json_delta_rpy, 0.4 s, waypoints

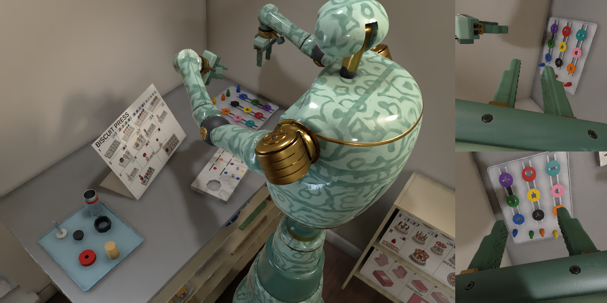R 528 -439 341, -1 0 -100, -5 100 0, 60. L 522 -145 432, -7 -82 -57, 6 57 -82, 26. Base. Camera -213 740 1215, 42 -54 -73, -77 -64 2

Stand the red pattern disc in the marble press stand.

{"right": {"position": {"x": 0.4, "y": -0.4, "z": -99.3}}, "left": {"position": {"x": -0.3, "y": 0.6, "z": -99.9}}, "base": {"forward": 0.3, "left": -0.1, "turn_left": 0.0}}
